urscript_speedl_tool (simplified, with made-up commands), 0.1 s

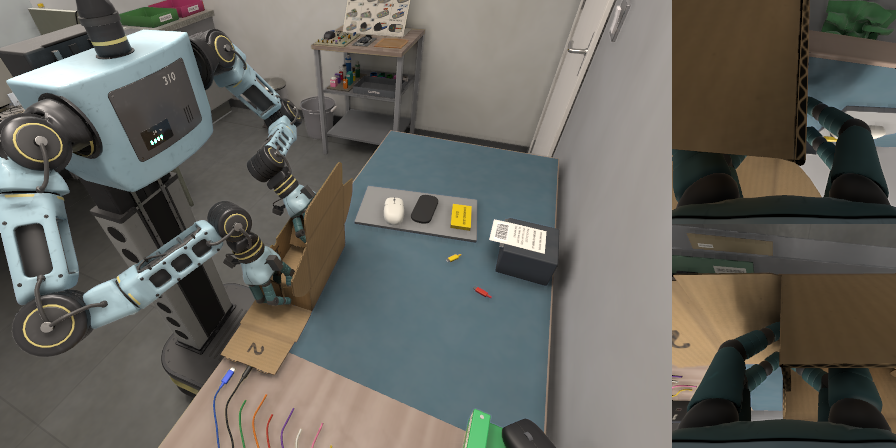R -156 645 478, 32 94 -11, 35 0 94, 0, tips 18 -4 129, 19 10 128, -19 7 128, -19 -7 128. L -60 621 662, 60 75 -29, 35 8 93, 59, tips 19 24 131, 19 -52 130, -19 -32 131, -19 30 131. Base. Camera 1467, -4 67 74, 100 6 0

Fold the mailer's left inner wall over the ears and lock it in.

right: speedl(in_tool([0.000, 0.000, 0.000, 0.00, 0.00, 0.00]), a=5)
right: rq_move(255)
right: set_thumb([0.000, 0.000, 0.000])
right: set_index([0.000, 0.000, 0.000])
right: set_middle([0.000, 0.000, 0.000])
right: set_ring([0.000, 0.000, 0.000])
left: speedl(in_tool([0.000, 0.006, 0.009, -0.05, 0.00, 0.07]), a=5)
left: rq_move(134)
left: set_thumb([0.000, -0.015, 0.000])
left: set_index([0.000, 0.000, 0.000])
left: set_middle([0.000, 0.000, 0.000])
left: set_ring([0.000, -0.013, 0.000])
set_base([0.000, 0.000, 0.00])
